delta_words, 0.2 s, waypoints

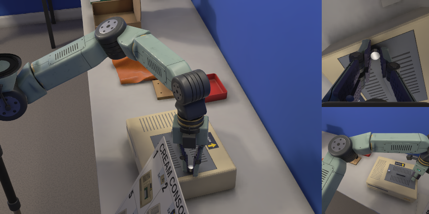R 44 825 846, 0 100 0, -99 0 13, 14. Camera 1706, -2 60 80, 100 4 0

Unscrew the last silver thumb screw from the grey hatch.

R left 1 up 2 away 2 cw 2 open 15
